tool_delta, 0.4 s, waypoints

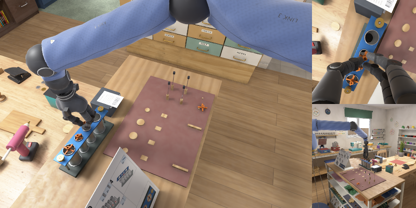R -289 743 503, 6 100 3, 100 -5 -8, 2, tips 0 -12 177, 15 16 178, -15 8 177. Base. Camera 909, 2 77 63, 100 -2 0

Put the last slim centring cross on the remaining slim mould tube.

R501499511499499505498t500504498i500494498m500500500
